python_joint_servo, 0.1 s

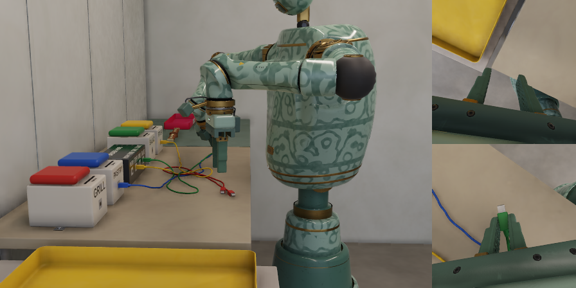R joints 93 67 -123 126 117 -109 62, 240 -359 72, -41 -28 -87, -57 82 1, 15. L joints 77 76 -73 116 121 -110 75, 394 378 184, 1 0 -100, -1 -100 0, 42. Torso joints 383. Base. Camera 631 1486 443, -20 -96 -18, -98 20 0
right.servo_j([1.623, 1.168, -2.144, 2.206, 2.041, -1.894, 1.077])
right.gripper.move(0.015)
left.servo_j([1.343, 1.328, -1.282, 2.024, 2.117, -1.928, 1.302])
left.gripper.move(0.042)
torso.move(0.383)
base.move(0.000, 0.000, 0.000)

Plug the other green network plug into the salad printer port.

right.servo_j([1.635, 1.173, -2.139, 2.210, 2.008, -1.958, 0.959])
right.gripper.move(0.000)
